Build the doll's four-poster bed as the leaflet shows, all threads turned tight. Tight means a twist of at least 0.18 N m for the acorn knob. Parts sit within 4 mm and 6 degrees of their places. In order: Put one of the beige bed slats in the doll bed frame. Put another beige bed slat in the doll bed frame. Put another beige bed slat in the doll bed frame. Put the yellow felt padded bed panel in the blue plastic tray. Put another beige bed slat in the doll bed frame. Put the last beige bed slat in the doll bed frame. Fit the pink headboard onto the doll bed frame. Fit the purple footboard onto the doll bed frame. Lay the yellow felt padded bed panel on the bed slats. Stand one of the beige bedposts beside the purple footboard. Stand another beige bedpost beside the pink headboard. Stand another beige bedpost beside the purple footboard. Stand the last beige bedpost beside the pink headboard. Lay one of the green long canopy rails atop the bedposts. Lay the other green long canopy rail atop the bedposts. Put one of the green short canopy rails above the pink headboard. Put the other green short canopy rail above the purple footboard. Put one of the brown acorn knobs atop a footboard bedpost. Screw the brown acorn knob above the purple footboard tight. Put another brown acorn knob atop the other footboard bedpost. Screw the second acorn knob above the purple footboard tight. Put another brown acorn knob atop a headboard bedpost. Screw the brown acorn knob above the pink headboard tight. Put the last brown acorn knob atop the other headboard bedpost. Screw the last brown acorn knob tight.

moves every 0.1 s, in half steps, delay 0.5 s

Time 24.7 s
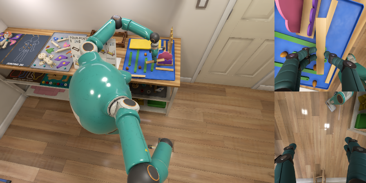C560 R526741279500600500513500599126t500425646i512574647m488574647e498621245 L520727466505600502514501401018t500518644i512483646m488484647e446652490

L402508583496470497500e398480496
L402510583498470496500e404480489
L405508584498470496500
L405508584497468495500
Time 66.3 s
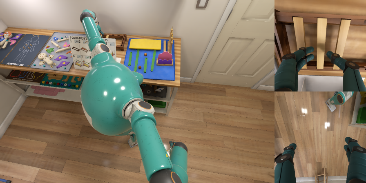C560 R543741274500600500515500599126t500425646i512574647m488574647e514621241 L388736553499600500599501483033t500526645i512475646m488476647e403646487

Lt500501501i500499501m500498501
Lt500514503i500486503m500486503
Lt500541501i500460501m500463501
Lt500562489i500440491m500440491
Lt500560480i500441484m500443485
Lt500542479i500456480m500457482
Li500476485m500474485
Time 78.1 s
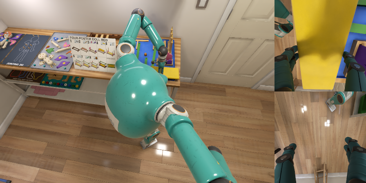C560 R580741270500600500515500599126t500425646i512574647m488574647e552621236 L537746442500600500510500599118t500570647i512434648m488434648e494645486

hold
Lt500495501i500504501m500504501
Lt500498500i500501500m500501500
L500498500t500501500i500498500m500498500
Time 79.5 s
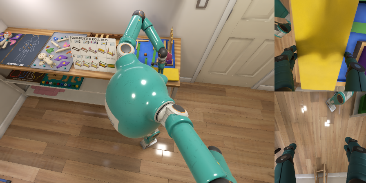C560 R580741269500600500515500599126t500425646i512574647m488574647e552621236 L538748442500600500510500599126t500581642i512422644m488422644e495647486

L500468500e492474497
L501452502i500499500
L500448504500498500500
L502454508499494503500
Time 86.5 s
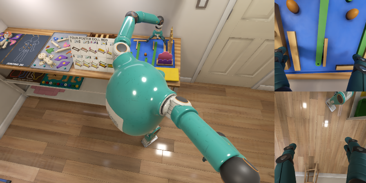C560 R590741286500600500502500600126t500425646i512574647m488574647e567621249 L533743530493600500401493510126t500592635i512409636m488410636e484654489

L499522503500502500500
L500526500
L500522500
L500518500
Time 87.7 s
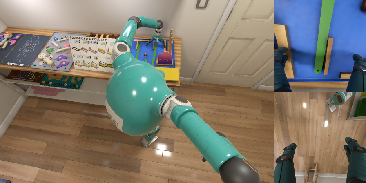C560 R590741286500600500502500600126t500425646i512574647m488574647e567621249 L533752531494600501401494509126t500592635i512408635m488409635e486659488

L491510493
L483512487
L479512482i500504503
L477510483i500506503m500505503
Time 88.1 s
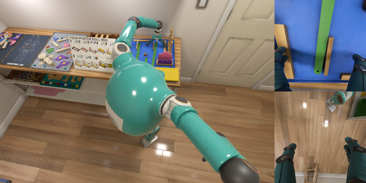C560 R590741286500600500502500600126t500425646i512574647m488574647e567621249 L533753531496600501401496510126t500592635i512408635m488408635e485659489

L475510484i500507504m500506504
L475510484m500507504
L472510482i500507504m500507504
L472510482i500508505m500507505
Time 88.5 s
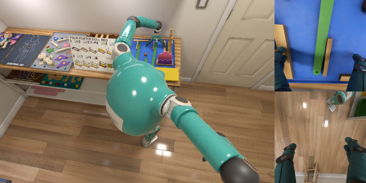C560 R590741286500600500502500600126t500425646i512574647m488574647e567621249 L531753530496600501400496509126t500592635i512406634m488406634e482657489

L481510488m500508505
L489508493i500508505
L492494496m500509505
L493480498i500508505m500509505
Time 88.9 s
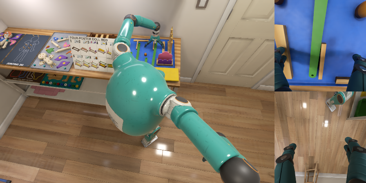C560 R590741286500600500502500600126t500425646i512574647m488574647e567621249 L527753527496600501400496509126t500592635i512407634m488407634e477655490

L496470499i500507504m500507504
L500466500i500499500m500499500
L500478500i500495498m500495498
Li500494497m500495497
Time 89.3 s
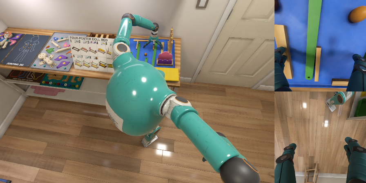C560 R590741286500600500502500600126t500425646i512574647m488574647e567621249 L525753525496600501400496509126t500592635i512409635m488408635e475653490

hold
Lm500498498
L500500500500502500500
L498496501500518500500
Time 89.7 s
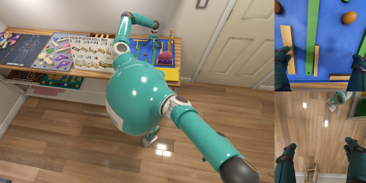C560 R590741286500600500502500600126t500425646i512574647m488574647e567621249 L524746525494600501401494509126t500592635i512414639m488414639e474650490

L494492502500538500500
L490490501500558500500
L487490505500572500500
L485492505500578500500
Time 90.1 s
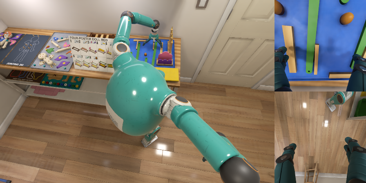C560 R590741286500600500502500600126t500425646i512574647m488574647e567621249 L524746525493600501401493509126t500592635i512410636m488410636e474650490

L487492505502578499500e478488499
L487492505502580499500e478488499
L487490505500580500500e476492498
L484492504500578500500e474496499
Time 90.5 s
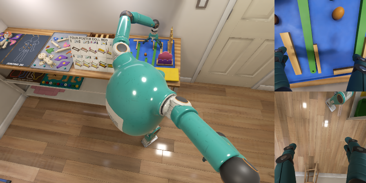C560 R590741286500600500502500600126t500425646i512574647m488574647e567621249 L522744526494600503413493548126t500592635i512409636m488410636e471649490

L487490505499578498500e474496499
L487494505500580500500e478498499
L487496505500580500500
L487496505500580500500
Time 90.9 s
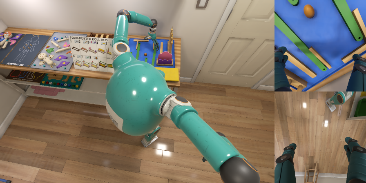C560 R590741286500600500502500600126t500425646i512574647m488574647e567621249 L520742527496600506448493585126t500592635i512409636m488410636e466647490

L487498505500580500500
L487500505501578497500
L487502505501578497500
L486502507500580500500
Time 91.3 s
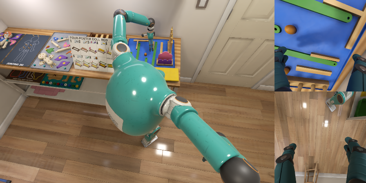C560 R590741286500600500502500600126t500425646i512574647m488574647e567621249 L517741528500600507505493600126t500592635i512409636m488410636e460646490

L488502507500580500500
L487502505500580500500
L487502505502580499500e494500500
L488502507502580499500
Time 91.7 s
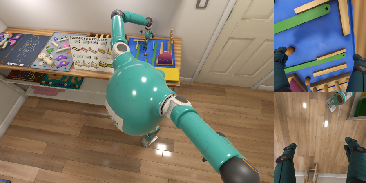C560 R590741286500600500502500600126t500425646i512574647m488574647e567621249 L514740529505600505560493580126t500592635i512409636m488410636e456647490

L488502507502580499500
L487500505500578500500
L487502505500578500500
L489502506500580500500
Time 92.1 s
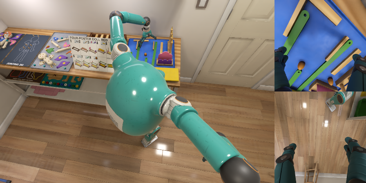C560 R590741286500600500502500600126t500425646i512574647m488574647e567621249 L511741530506600502594493532126t500592635i512409636m488410636e454648489

L488502507500580500500
L487502505500580500500
L487502505501580497500
L487502505501580497500e504502501
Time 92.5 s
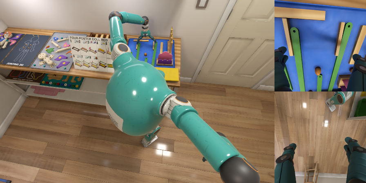C560 R590741286500600500502500600126t500425646i512574647m488574647e567621249 L508741531507600498596493474126t500592635i512409636m488410636e453650490

L488502507502578499500
L489504506500576500500
L488512502500572500500
L493516505502554499500
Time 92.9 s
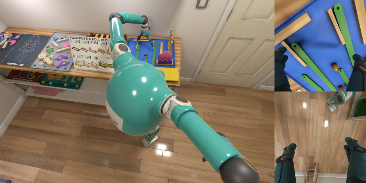C560 R590741286500600500502500600126t500425646i512574647m488574647e567621249 L506741532504600494565493424126t500592635i512409636m488410636e453652490

L494522502500534500500
L498516501500516500500
L500506500
hold
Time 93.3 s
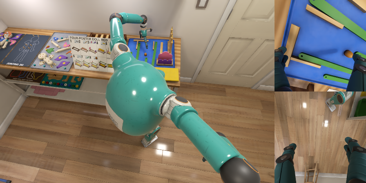C560 R590741286500600500502500600126t500425646i512574647m488574647e567621249 L503742533501600492513492401126t500592635i512409636m488410636e454653490

hold
L498512501500500500500
L496522501500502500500
L498526501
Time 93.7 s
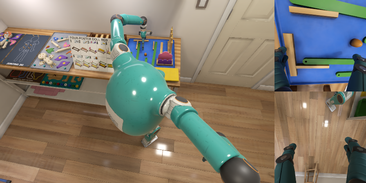C560 R590741286500600500502500600126t500425646i512574647m488574647e567621249 L502746534499600493490493401126t500592635i512409636m488410636e455655490

L501522502
L500518500
L500516500
L500514500
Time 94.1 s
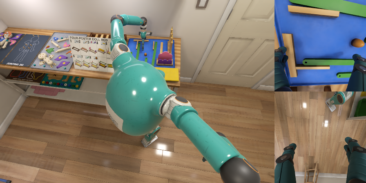C560 R590741286500600500502500600126t500425646i512574647m488574647e567621249 L502748533499600493490493401126t500592635i512409636m488410636e455656490

L499516498i500501500
Lm500501501
hold
Lm500502502
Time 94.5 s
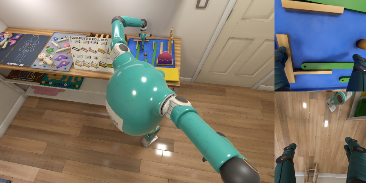C560 R590741286500600500502500600126t500425646i512574647m488574647e567621249 L502752534500600494490494401126t500592635i512409636m488409635e456658490

L498510501i500503502
Lm500503503
Li500503502
L499510498m500504502
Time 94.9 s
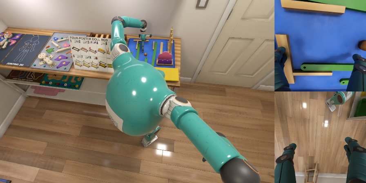C560 R590741286500600500502500600126t500425646i512574647m488574647e567621249 L502753534500600496490496401126t500592635i512408635m488408635e456658490

L509512497i500503502m500504502
L522514496i500503502
L530512494i500504503
L526510491492504501500m500506504
L510510486492514501500i500506504
L491510480492524503500i500507504m500507505
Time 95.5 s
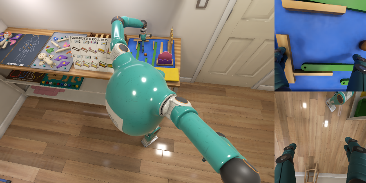C560 R590741286500600500502500600126t500425646i512574647m488574647e567621249 L502753534500600496490496401126t500592635i512409635m488408635e456659490

L479510478492528503500i500508505m500508505
L477510478492530503500
L477510477492530503500i500509506m500510506
L476510475492528503500
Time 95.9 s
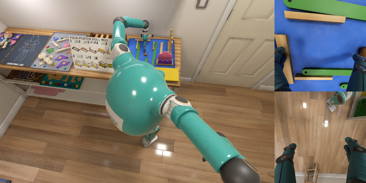C560 R590741286500600500502500600126t500425646i512574647m488574647e567621249 L507753534500600497489497401126t500592635i512407634m488407634e459660490

L475510477492528503500i500510506m500510506
L475510479492526503500m500511506e491494499
L485510486492518503500i500504502
L493506492i500496498m500513507
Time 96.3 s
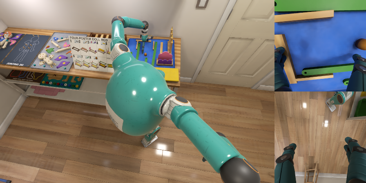C560 R590741286500600500502500600126t500425646i512574647m488574647e567621249 L503753530499600497467497406126t500592635i512407634m488407634e454658490

L497488499i500494497m500502502
L499474498i500494496m500498499
L500466500m500495498
L500466500i500499499m500495497
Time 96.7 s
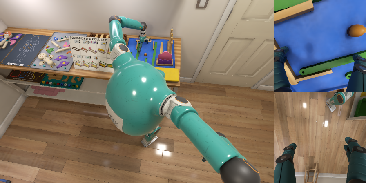C560 R590741286500600500502500600126t500425646i512574647m488574647e567621249 L499753527498600497452496412126t500592635i512416640m488407634e451656489

L500480500
hold
hold
hold
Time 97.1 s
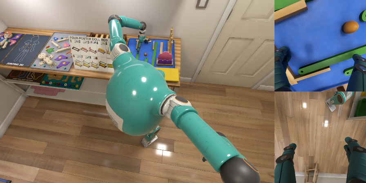C560 R590741286500600500502500600126t500425646i512574647m488574647e567621249 L499750526497600494451494413126t500592635i512410636m488414639e450654489

L525502516500480500500
L551504535501462502500
L562506542499458503500
L556508537500460500500
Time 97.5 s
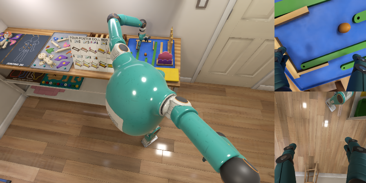C560 R590741286500600500502500600126t500425646i512574647m488574647e567621249 L499747526497600494451493413126t500592635i512409636m488410636e449652489

L537520525500472500500
L517528513500486500500
L506524504
L500514500
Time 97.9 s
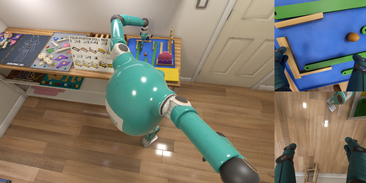C560 R590741286500600500502500600126t500425646i512574647m488574647e567621249 L507747532498600493471492405126t500592635i512409636m488410636e459657490

L496506495502506499500
L492502490502512499500
L486500486500520500500
L481500481500524500500
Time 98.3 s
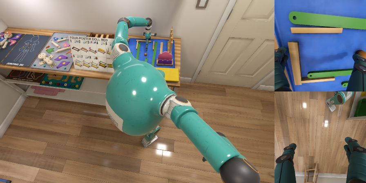C560 R590741286500600500502500600126t500425646i512574647m488574647e567621249 L513752536499600492484492402126t500592635i512409636m488410636e467662490

L478500480500526500500
L477500478500528500500
L479500482500526500500
L482500485500522500500
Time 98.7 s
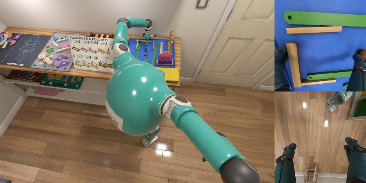C560 R590741286500600500502500600126t500425646i512574647m488574647e567621249 L511752534498600493476493403126t500592635i512409636m488409636e464662491

L486500490500516500500
L492500495500510500500
L497494499
L500488500498498501500
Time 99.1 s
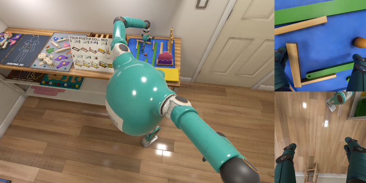C560 R590741286500600500502500600126t500425646i512574647m488574647e567621249 L506752529497600494457493410126t500592635i512409636m488409636e458659490

L503478501e500484500
L501474502500498500500e498480501
L500482500
hold
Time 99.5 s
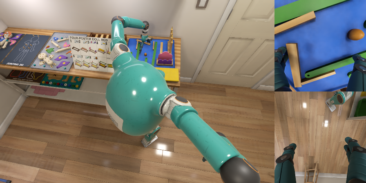C560 R590741286500600500502500600126t500425646i512574647m488574647e567621249 L504752528496600494450493414126t500592635i512409636m488409636e455658490

hold
hold
hold
hold
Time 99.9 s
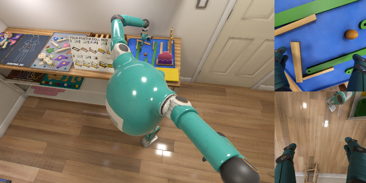C560 R590741286500600500502500600126t500425646i512574647m488574647e567621249 L505747528497600494451493413126t500592635i512409636m488409636e455655490

Lt500497502i500502502m500502502
Lt500492505i500508505m500508505
Lt500487509i500513509m500513509
Lt500486509i500515509m500515509
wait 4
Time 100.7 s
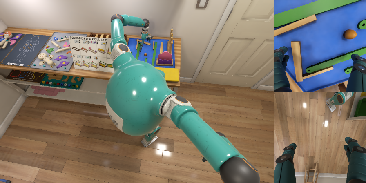C560 R590741286500600500502500600126t500425646i512574647m488574647e567621249 L505747528497600494451493413126t500586639i512415640m488415640e455655490

L511476500500484500500t500495500i500505501m500505501
L525452499501466502500t500488499i500513500m500513500
L542440500501446504500t500489500
L552440498499432504500t500490499i500511499m500510499
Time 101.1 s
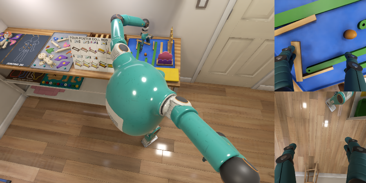C560 R590741286500600500502500600126t500425646i512574647m488574647e567621249 L505747528497600494451493413126t500576646i512426646m488425646e455655490

L559440498501424504500t500493500i500511500m500511500
L559440498501422504500t500494500i500512500m500512500
L557440499503422503500t500494500i500513500m500512500
L556440497503422503500t500494500i500512500m500512500
